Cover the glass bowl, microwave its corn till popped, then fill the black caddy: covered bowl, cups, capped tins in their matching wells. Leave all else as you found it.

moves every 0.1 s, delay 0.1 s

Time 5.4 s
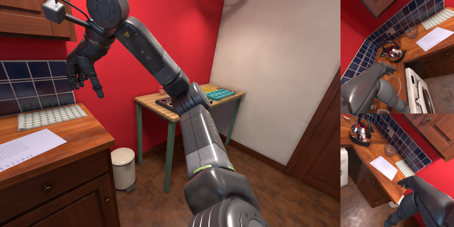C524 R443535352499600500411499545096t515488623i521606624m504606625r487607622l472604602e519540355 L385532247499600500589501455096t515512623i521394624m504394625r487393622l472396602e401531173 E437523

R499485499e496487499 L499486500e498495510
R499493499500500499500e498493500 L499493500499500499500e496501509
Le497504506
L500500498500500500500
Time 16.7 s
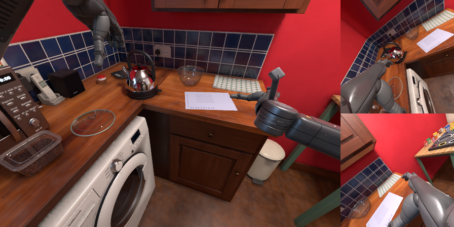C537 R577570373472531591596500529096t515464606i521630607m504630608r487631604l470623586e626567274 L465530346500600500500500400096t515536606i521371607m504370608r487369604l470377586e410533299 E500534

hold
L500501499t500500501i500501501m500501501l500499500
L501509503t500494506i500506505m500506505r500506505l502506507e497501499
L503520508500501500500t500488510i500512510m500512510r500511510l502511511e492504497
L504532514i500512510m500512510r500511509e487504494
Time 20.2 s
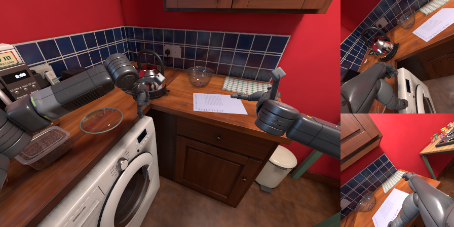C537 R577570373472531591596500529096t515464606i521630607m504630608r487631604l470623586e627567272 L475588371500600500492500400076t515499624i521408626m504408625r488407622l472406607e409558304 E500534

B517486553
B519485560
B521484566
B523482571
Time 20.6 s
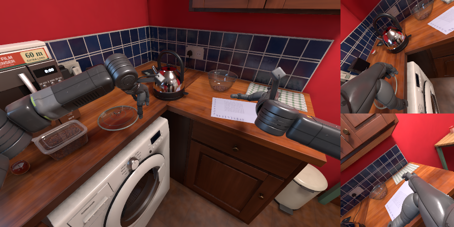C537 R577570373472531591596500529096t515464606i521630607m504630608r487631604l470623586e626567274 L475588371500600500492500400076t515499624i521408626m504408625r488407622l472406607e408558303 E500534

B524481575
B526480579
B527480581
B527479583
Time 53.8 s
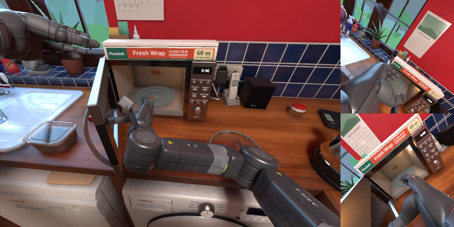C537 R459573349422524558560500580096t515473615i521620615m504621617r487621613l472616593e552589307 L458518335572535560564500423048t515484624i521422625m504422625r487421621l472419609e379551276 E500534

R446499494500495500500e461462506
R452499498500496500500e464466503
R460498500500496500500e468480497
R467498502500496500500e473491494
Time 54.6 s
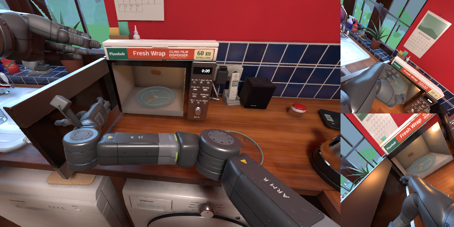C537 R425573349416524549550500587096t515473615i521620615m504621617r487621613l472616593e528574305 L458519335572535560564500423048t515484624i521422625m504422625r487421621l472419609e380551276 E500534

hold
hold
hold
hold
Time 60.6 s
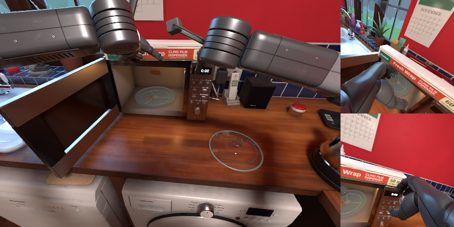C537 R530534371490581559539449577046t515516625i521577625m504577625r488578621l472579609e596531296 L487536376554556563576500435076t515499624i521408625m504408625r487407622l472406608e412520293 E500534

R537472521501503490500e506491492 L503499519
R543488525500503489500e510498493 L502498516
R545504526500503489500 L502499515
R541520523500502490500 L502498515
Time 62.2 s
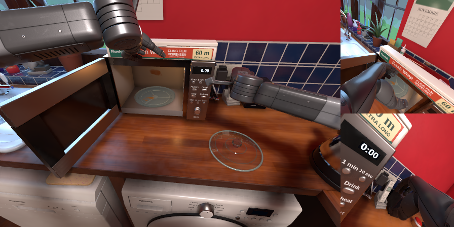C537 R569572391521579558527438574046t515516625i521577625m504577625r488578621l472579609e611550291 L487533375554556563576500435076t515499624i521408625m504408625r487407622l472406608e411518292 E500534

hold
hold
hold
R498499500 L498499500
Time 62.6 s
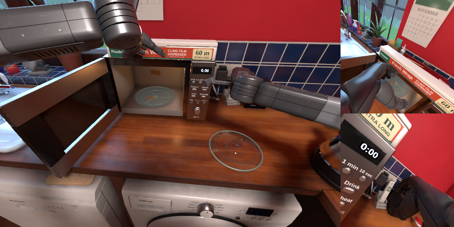C537 R569572392521579558527438574046t515516625i521577625m504577625r488578621l472579609e611550291 L487534375554556563576500435076t515499624i521408625m504408625r487407622l472406608e411519292 E500534

R497498499 L497499499
R497498499 L497499499
hold
hold
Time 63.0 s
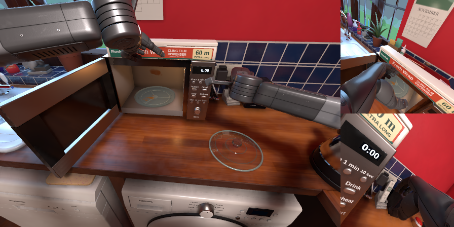C537 R568572392521579558527438574046t515516625i521577625m504577625r488578621l472579609e611550292 L486534376554556563576500435076t515499624i521408625m504408625r487407622l472406608e411519292 E500534

hold
B500500499
B497501492
B491503478
B485505463
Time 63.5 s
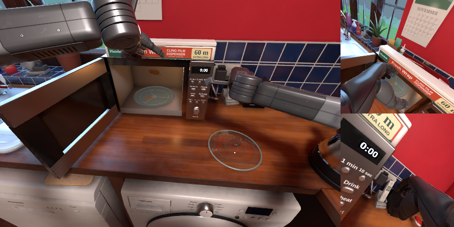C537 R568573391521579558527439574046t515516625i521577625m504577625r488578621l472579609e611550291 L486534375554556563576500435076t515499624i521408625m504408625r487407622l472406608e411519291 E500534

B480507449
B476508438
B473509431
B471510425
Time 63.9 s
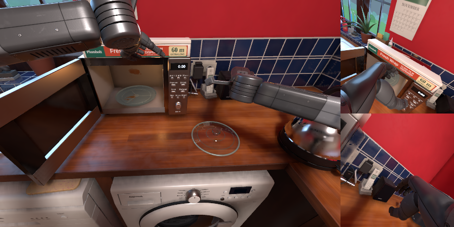C537 R568572391521579558527438574046t515516625i521577625m504577625r488578621l472579609e611550291 L486533375554556563576500435076t515499624i521408625m504408625r487407622l472406608e411519292 E500534

B470511424
B471511426
B474509432
B477508440
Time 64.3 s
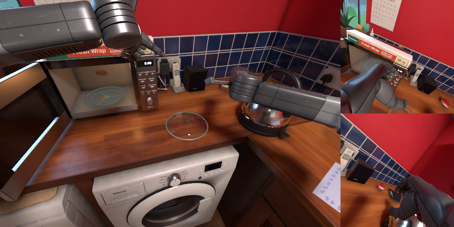C537 R568572392521579558527438574046t515516625i521577625m504577625r488578621l472579609e611550292 L486533376554556563576500435076t515499624i521408625m504408625r487407622l472406608e411519292 E500534

B481506451
B486505464
B492503478
hold
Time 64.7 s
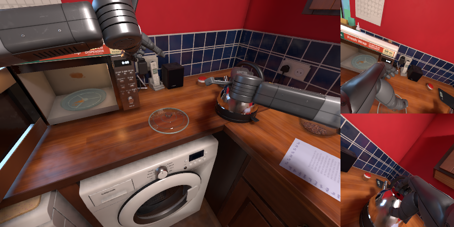C537 R568572392520579558527438574046t515516625i521577625m504577625r488578621l472579609e611550293 L486534376554556563576500435076t515499624i521408625m504408625r487407622l472406608e411519293 E500534

B501499496
B503497494
B504496489
B504496486
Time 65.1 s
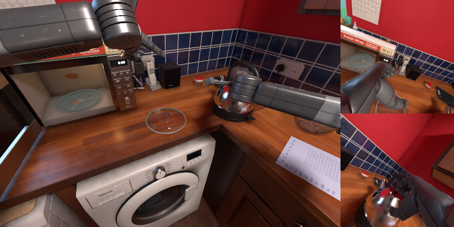C537 R568573392521579558527438574046t515516625i521577625m504577625r488578621l472579609e611550292 L486534376554556563576500435076t515499624i521408625m504408625r487407622l472406608e411519292 E500534

B505496484
B504496485
B504496487
B503497491
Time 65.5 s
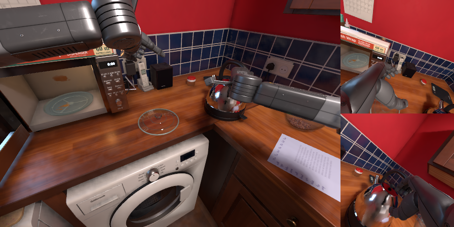C537 R568572392521579558527438574046t515516625i521577625m504577625r488578621l472579609e610550292 L486534376554556563576500435076t515499624i521408625m504408625r487407622l472406608e411519291 E500534

B502498495
hold
B500500499
hold
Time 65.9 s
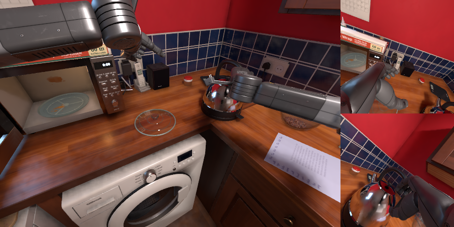C537 R568572392521579558527438574046t515516625i521577625m504577625r488578621l472579609e611550292 L486534376554556563576500435076t515499624i521408625m504408625r487407622l472406608e411519292 E500534

B500500498
B501499497
B501499497
B501499497
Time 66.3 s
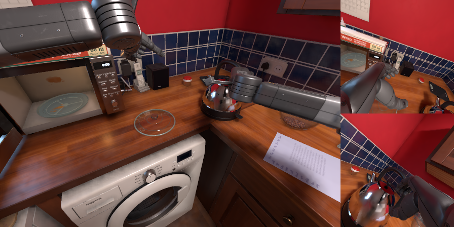C537 R568572392521579558527438574046t515516625i521577625m504577625r488578621l472579609e611550292 L486534376554556563576500435076t515499624i521408625m504408625r487407622l472406608e411519292 E500534

B501499496
B502498495
B502498494
B502498494
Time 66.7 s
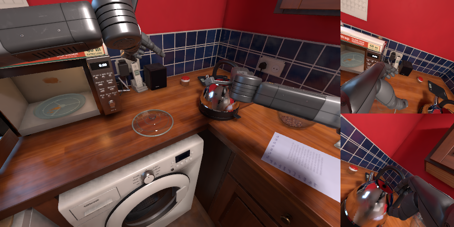C537 R568572392521579558527438574046t515516625i521577625m504577625r488578621l472579609e611550292 L486534376554556563576500435076t515499624i521408625m504408625r487407622l472406608e411519292 E500534

B502499494
B502498493
B502498493
B503498492
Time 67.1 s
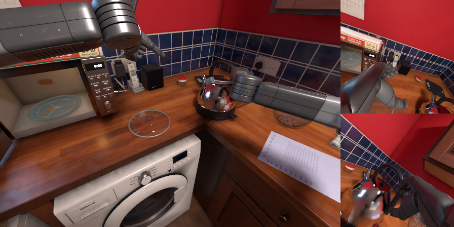C537 R568572392521579558527438574046t515516625i521577625m504577625r488578621l472579609e611550292 L486534376554556563576500435076t515499624i521408625m504408625r487407622l472406608e411519292 E500534

B503498492
B503497492
B502497492
B503497491
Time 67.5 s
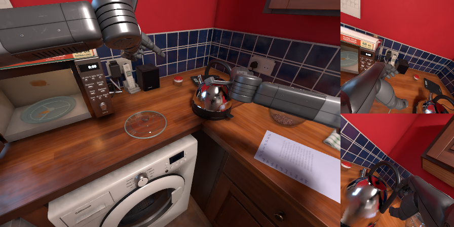C537 R568572392521579558527438574045t515516625i521575625m504577625r488578621l472579609e611550292 L486534376554556563576500435076t515499624i521408625m504408625r487407622l472406608e411519292 E500534

Ri500503501 B503498491
Ri500504501 B503498491
B503497491
Ri500501500 B503497490
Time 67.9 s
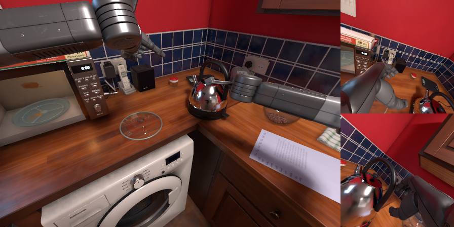C537 R568572392521579558527438574046t515516625i521578626m504577625r488578621l472579609e611550292 L486534376554556563576500435076t515499624i521408625m504408625r487407622l472406608e411519292 E500534

Ri500499500 B503497491
B502498491
B503497491
B503497491
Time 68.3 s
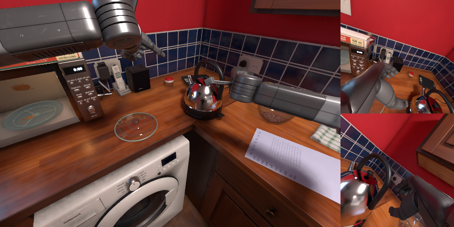C537 R568572392521579558527438574046t515516625i521577626m504577625r488578621l472579609e611550292 L486534376554556563576500435076t515499624i521408625m504408625r487407622l472406608e411519292 E500534

B503497491
B502498491
B503498491
R499498498 B503498492
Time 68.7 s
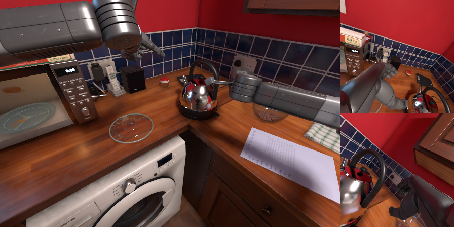C537 R568572392521579558527438574046t515516625i521577626m504577625r488578621l472579609e611550292 L486534376554556563576500435076t515499624i521408625m504408625r487407622l472406608e411519292 E500534

B503498492
B502498492
B502498493
B502498493
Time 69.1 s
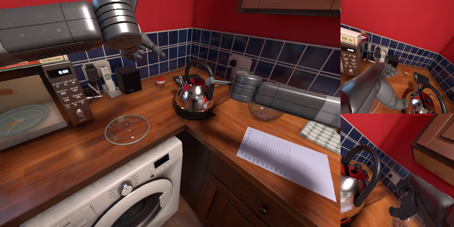C537 R568572392521579558527438574046t515516625i521577626m504577625r488578621l472579609e611550292 L486534376554556563576500435076t515499624i521408625m504408625r487407622l472406608e411519292 E500534

B502498494
B502498494
B502498495
B501498495
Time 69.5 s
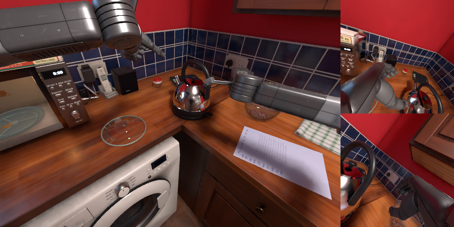C537 R568572392521579558527438574046t515516625i521577626m504577625r488578621l472579609e611550292 L486534376554556563576500435076t515499624i521408625m504408625r487407622l472406608e411519292 E500534

B501499496
B501499496
B501499497
B501499497
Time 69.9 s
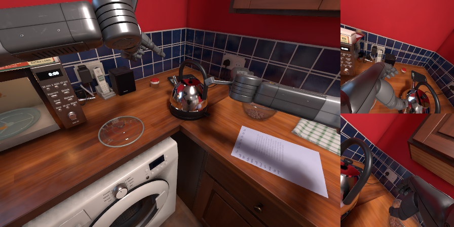C537 R568572392521579558527438574046t515516625i521577626m504577625r488578621l472579609e611550292 L486534376554556563576500435076t515499624i521408625m504408625r487407622l472406608e411519292 E500534

hold
hold
B500500499
B502498493
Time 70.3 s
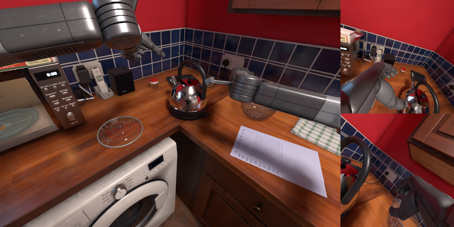C537 R568572392521579558527438574046t515516625i521577626m504577625r488578621l472579609e611550292 L486534376554556563576500435076t515499624i521408625m504408625r487407622l472406608e411519292 E500534

B507494479
B512489463
B514486453
B513486456
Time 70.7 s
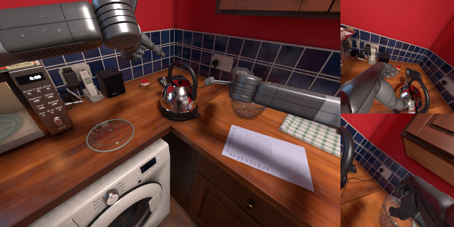C537 R568572392521579558527438574046t515516625i521577626m504577625r488578621l472579609e612550292 L486534376554556563576500435076t515499624i521408625m504408625r487407622l472406608e412519292 E500534

B510490469
hold
hold
hold
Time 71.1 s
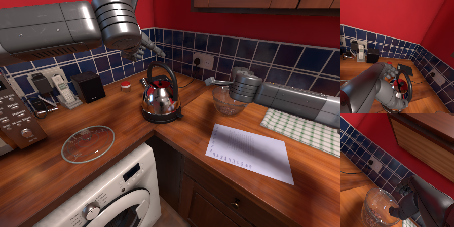C537 R568573391520579558527439574046t515516625i521577626m504577625r488578621l472579609e610550291 L485534375554556563576500435076t515499624i521408625m504408625r487407622l472406608e409519291 E500534

hold
hold
hold
hold
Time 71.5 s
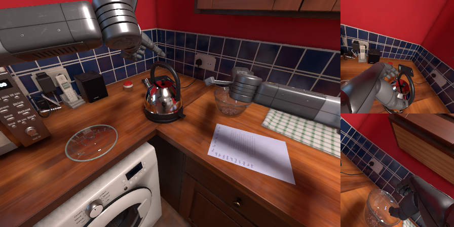C537 R568573392521579558527438574046t515516625i521577626m504577625r488578621l472579609e611550292 L486534376554556563576500435076t515499624i521408625m504408625r487407622l472406608e411519292 E500534

hold
hold
hold
R501508499
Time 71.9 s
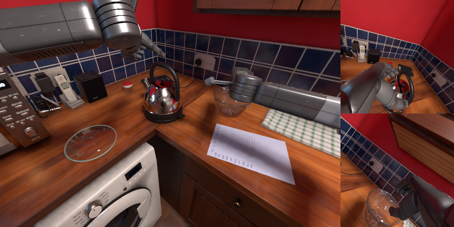C537 R568572392521579558527438574046t515516625i521577626m504577625r488578621l472579609e611550292 L486534376554556563576500435076t515499624i521408625m504408625r487407622l472406608e411519292 E500534

R504520500
R506531500500501500500
R506533500
R505528499500501500500e501511500
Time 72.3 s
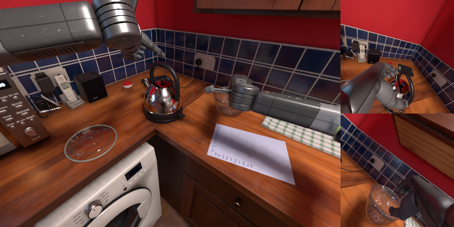C537 R570584392521579558528438574046t515516625i521577626m504577625r488578621l472579609e612556291 L486534376554556563576500435076t515499624i521408625m504408625r487407622l472406608e411519292 E500534

R503519499
R501508499
hold
R499499499
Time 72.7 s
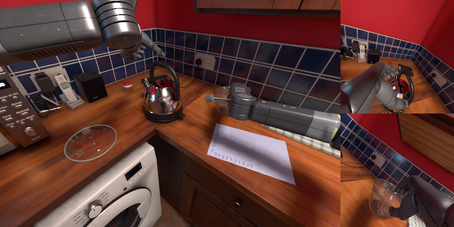C537 R572589392521579558528438574046t515516625i521577626m504577625r488578621l472579609e612557291 L486533376554556563576500435076t515499624i521408625m504408625r487407622l472406608e411519292 E500534

hold
R499500499t500503500i500496500m500498501r500497500l500497500
R500507500t500505500i500494500m500495501r500495500l500495500
R500516502t500505500i500494500m500495500l500495500
R500521503t500505500i500493500m500494500r500495500l500495500
R501523504t500504500i500493500m500494500r500495500l500495500
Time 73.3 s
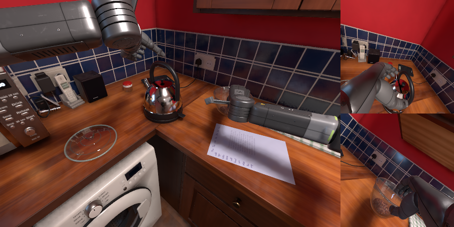C537 R572594393521579558528439574036t515521625i521571626m504573626r488574621l472575609e611560292 L486534376554556563576500435076t515499624i521408625m504408625r487407622l472406608e411519292 E500534

R501523504t500504500i500493500m500494500r500495500l500495500e496509503
R501523503t500505500i500493500m500494500r500495500l500495500e495508504
R501519503t500505500i500493500m500494500r500495500l500495500
R500515502t500505500i500493500m500494500r500495500l500495500
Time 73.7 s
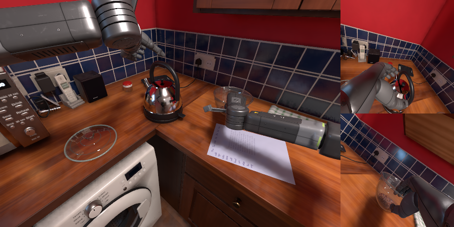C537 R572603395521579558528438574023t515526625i521563626m504566626r488567621l472569609e610564293 L486533376554556563576500435076t515499624i521408625m504408625r487407622l472406608e411519292 E500534

R500508500t500505500i500493500m500494500r500495500l500499500
Rt500505499i500499499m500494499r500495500l500501500
R500500498t499505500m500494500r500495500
Rt499505500m500494500r500495500
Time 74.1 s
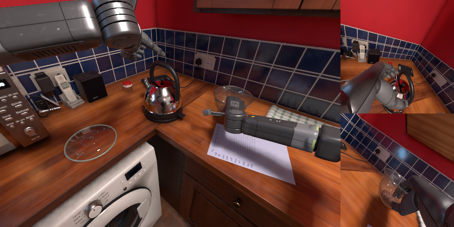C537 R573607395521579558528438574012t516532624i521558626m504558625r488561622l472568609e609565293 L486533375554556563576500435076t515499624i521408625m504408625r487407622l472406608e411519292 E500534

Rm500497500r500498500
Rt500505500m500500499r500501500
Rt500505500r500501500
Rt500505500
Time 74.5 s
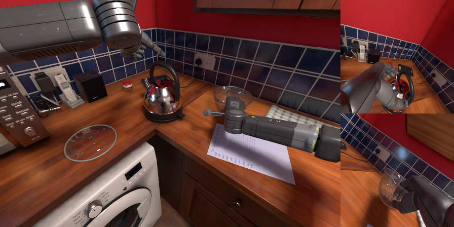C537 R573607395521579558528438574006t515537625i521559625m504557626r487560622l472569609e609565293 L486533375554556563576500435076t515499624i521408625m504408625r487407622l472406608e411519292 E500534

Rt500505500
Rt501505498i500497499m500497499r500498499
Rt502520491i500489496m500493497r500496499l500498500
Rt505533481i499481492m501489495r501494498
Rt506538476i499478490m501487494r501494498l500497500
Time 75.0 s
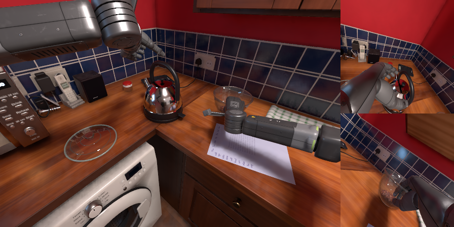C537 R573607395521579558528439574000t515542624i521558625m504556625r487560622l472569609e609565293 L486533375554556563576500435076t515499624i521408625m504408625r487407622l472406608e411519292 E500534

Rt505536477r501493498l500496499
Ri500478490
Ri502477490m501487493l500497500
R500492499i502477489 L495503498499501501500t500495500i500505500m500505500r500505500l501504502
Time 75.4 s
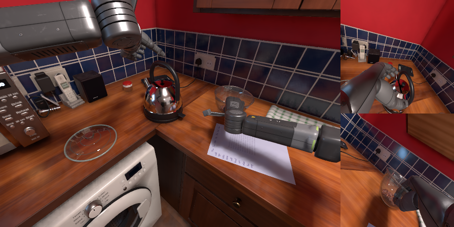C537 R572607395521579557528439574000t516545623i519558625m504556625r488558622l472566609e609565293 L486533375554556563576500435076t515499624i521408625m504408625r487407622l472406608e411519292 E500534

R500481499 L487511496497502504500
R500470497i499478489l500497500 L477521494495504507500t500495500i500505500m500505500r500505500
R502461493502501499500e506483495 L468529492494506510500t500496500m500501500r500503500l500503501
R505456485502502499500e510480491 L462535491492507512500t501482499i500509500m500505499
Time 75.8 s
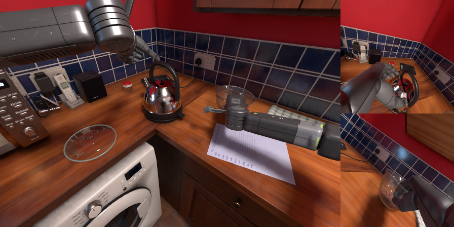C537 R573600394521580557529440575000t517543623i521557625m505554625r488556621l473565609e611561292 L480540374552563558573502432066t515494624i521413625m504413625r487412621l473410609e403522289 E500534

R511454476502503499500e516481485 L461537491491508513500t500496500i500502500m500501500
R515457471502504499500e518483482 L462539491491508513500t500485499i500509500m500506500r500501500
R517461471502504499500 L463537491491507513500t499508500i500497500m500499500
R514466475502503499500t502536478l501498500 L461537492491507513500
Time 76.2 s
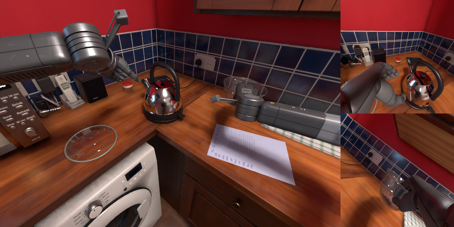C537 R578585386523579556532439573000t517543623i520557625m505554625r488556621l473564609e618554285 L464557371545578544564506423049t515482624i521420625m504417625r487414621l473412610e393528284 E500534

R510475482501502499500 L462538492491508513500
R505484489 L462539492491508513500e483512487
Rl499498499 L462538492492507513500
L463537492492507512500
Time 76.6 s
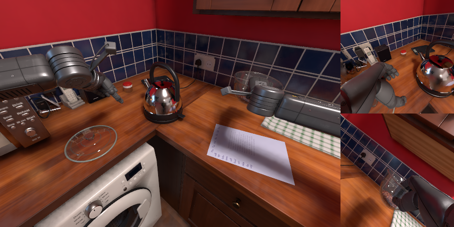C537 R582576379525580555534440572000t517543623i520558625m505554625r488555621l473562609e621553281 L448574367533590528554507416061t515491624i521415625m504415625r487414621l473412610e385534279 E500534

R499496499502501498500 L462538491491507513500
L462538491491507513500
R499497498502500498500 L462539491491507513500e491510492
Rt501536478l501499500 L464538492492508513500e493510494
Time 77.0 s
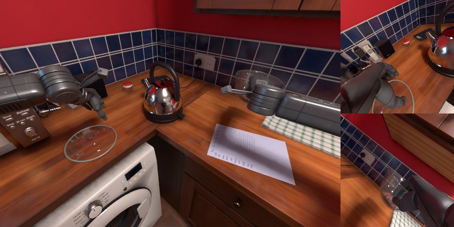C537 R582576379526579555534439572000t517543623i520558625m505554625r488555621l473562609e621552281 L432591363518597514544505410061t515491624i521415625m504414625r487414621l473412610e380540274 E500534

L466535492492507512500e495509496
R500497498502500499500 L471531493493506510500e496508497
L479521495495504507500
L487513496497502505500
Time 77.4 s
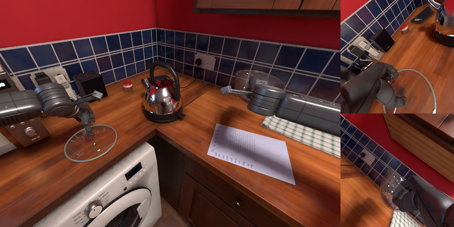C537 R582576379526579556533439572000t517543623i520558625m505554625r488555621l473562609e622552281 L418605360503600502534501406061t515491624i521415625m504414625r487414621l473412610e378542273 E500534

Rt500535479
L499500498
hold
hold
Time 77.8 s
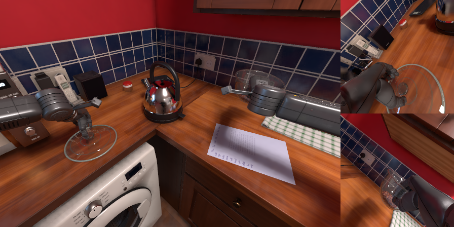C537 R582576379526579556534439571000t517543623i520558625m505554625r488555621l473562609e621552281 L416607359500600500534500406061t515491624i521415625m504414625r487414621l473412610e378543273 E500534

hold
L500498499
R501496498 L501497499
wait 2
L500499498
